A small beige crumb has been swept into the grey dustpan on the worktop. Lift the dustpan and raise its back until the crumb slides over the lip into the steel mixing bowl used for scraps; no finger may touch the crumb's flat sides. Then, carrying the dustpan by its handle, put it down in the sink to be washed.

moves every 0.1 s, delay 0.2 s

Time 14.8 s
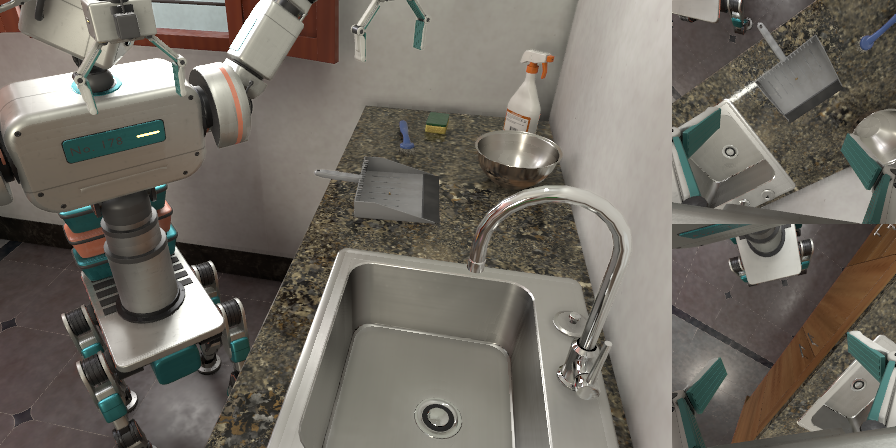C535 R407593472500600500584500554144e336557438 L525588528500600500584500554144e480560589

hold
R501500499 L499502499500502501500
R502500497 L497505498500506502500
R504500494 L494510495500512503500
R506500491 L490515492499518505500
R508500487 L485522490499526507500
R510500484 L481528488499533509500
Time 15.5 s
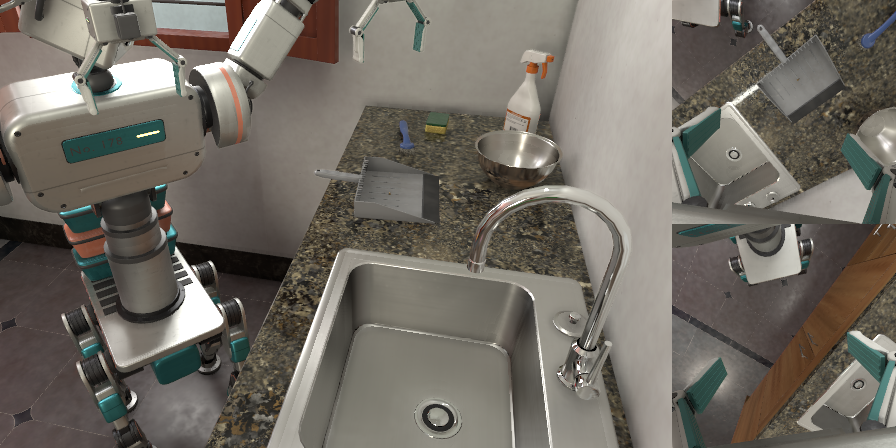C535 R408593471500600500584500554144e336557438 L523591526497600500589502545144e481561589

R512500482 L477533488500539511500
R514501480 L475536489500542511500
R515500479 L474537492502543512500e514511496
R515500478 L474538495503543512500
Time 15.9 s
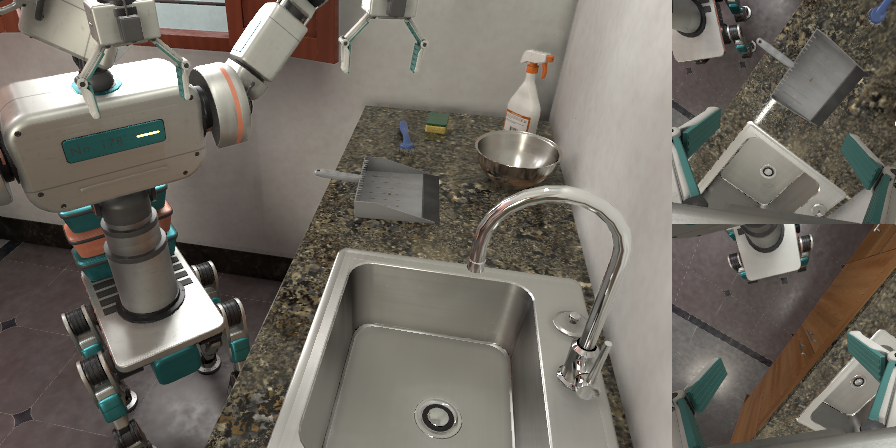C535 R411593466500600500584500554144e338557438 L518599523488599503599511512144e485564589

R515500478 L475538498504543512500
R514500478 L476538501505543511500
R513500480 L477537504506543511500
R512500482 L479536507507543510478
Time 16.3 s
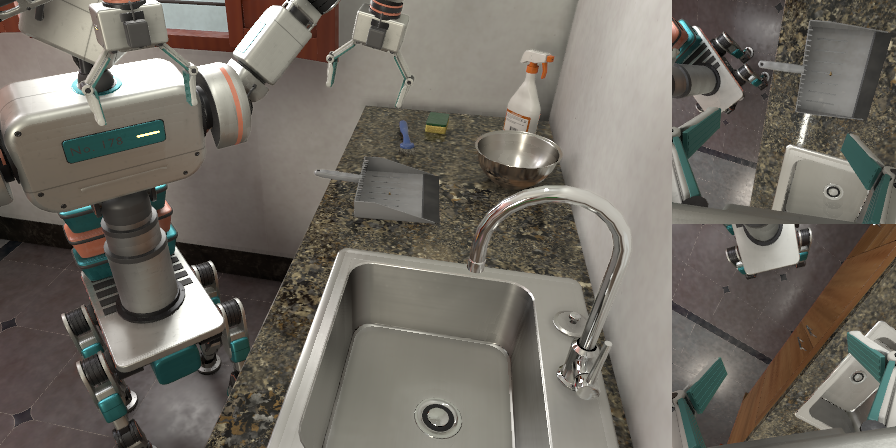C535 R417593458500600500584500554144e340558438 L508613522479596517588526460144e489566587

R510500485 L481536509508543510500
R508500487 L483535511509543509460e503497484
R505500491 L486534512511543508465e502496482
R503500495 L488532514512543508468
